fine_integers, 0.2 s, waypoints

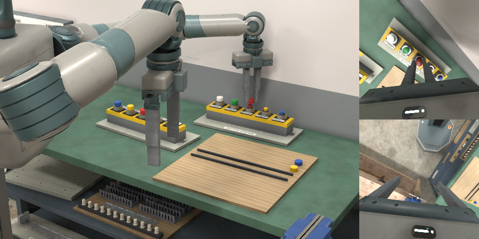R 495 -166 311, 0 0 -100, 0 100 0, 128. L 552 692 107, 0 0 -100, 85 52 0, 22. Base. Camera 807 -1221 820, -24 89 -38, 97 25 0
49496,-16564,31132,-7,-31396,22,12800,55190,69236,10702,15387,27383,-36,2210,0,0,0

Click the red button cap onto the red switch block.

49492,-16553,31132,-7,-31406,7,12800,55193,69203,9675,15387,27386,-39,0,-1,-10,-5
